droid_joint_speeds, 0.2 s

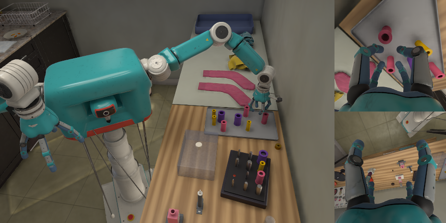R joints 118 42 -70 65 115 -115 -34, 467 -136 485, 0 0 -100, 0 100 0, 126, tips 0 -73 123, 72 0 123, 0 72 123, -72 0 123. L joints 63 114 -114 79 -51 51 -59, 187 751 85, -1 0 -100, 96 -29 -1, 42, tips 0 27 123, 28 0 123, 0 -28 123, -27 0 124. Torso joints 453. Base. Camera 989 54 969, -73 19 -66, 31 95 -8

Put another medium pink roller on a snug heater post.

[0.00, 0.01, 0.00, 0.01, 0.00, 0.00, 0.01, 0.00, 0.000, 0.000, 0.000, 0.000, 0.000, 0.000, 0.000, 0.000, 0.000, 0.000, 0.000, 0.000, -0.03, -0.39, 0.04, -0.70, 0.32, 0.27, -0.11, 0.67, 0.000, 0.000, 0.000, 0.000, 0.000, 0.000, 0.000, 0.000, 0.000, 0.000, 0.000, 0.000, 0.000, 0.000, 0.000, 0.00]
